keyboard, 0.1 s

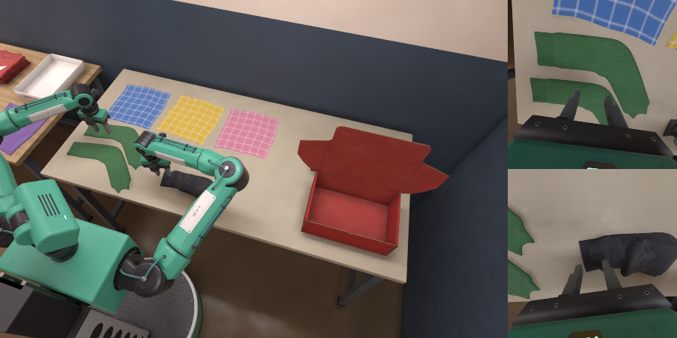R -377 1141 711, 7 100 -1, 99 -7 -9, 38. L -667 1090 906, -1 100 -1, 98 0 -20, 47. Base. Camera 2019, 1 84 54, 100 -1 0

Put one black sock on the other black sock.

R> a1 f1
